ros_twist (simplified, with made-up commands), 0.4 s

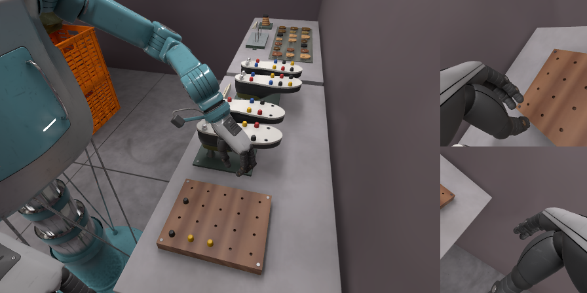R 407 -196 240, 0 0 -100, 100 0 0, 96, tips 15 -12 123, 21 106 124, 4 106 125. L 508 193 118, 0 1 -100, -97 26 0, 22, tips 15 -28 124, 24 -65 125, 7 -66 126. Base. Camera 627 -218 586, -26 68 -68, 94 34 -1

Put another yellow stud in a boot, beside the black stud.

right_twist: {linear: {x: 0.000, y: 0.000, z: 0.000}, angular: {x: 0.00, y: 0.00, z: 0.00}}
right_gripper: {position: 0.096}
right_thumb: {thumb_x: 0.000, thumb_y: 0.000, thumb_z: 0.000}
right_index: {index_x: 0.000, index_y: 0.000, index_z: 0.000}
right_middle: {middle_x: 0.000, middle_y: 0.000, middle_z: 0.000}
left_twist: {linear: {x: -0.013, y: -0.226, z: -0.085}, angular: {x: -0.01, y: 0.00, z: -0.37}}
left_gripper: {position: 0.022}
left_thumb: {thumb_x: 0.000, thumb_y: 0.000, thumb_z: 0.000}
left_index: {index_x: 0.000, index_y: 0.000, index_z: 0.000}
left_middle: {middle_x: 0.000, middle_y: 0.000, middle_z: 0.000}
cmd_vel: {linear: {x: 0.000, y: 0.000}, angular: {z: 0.000}}
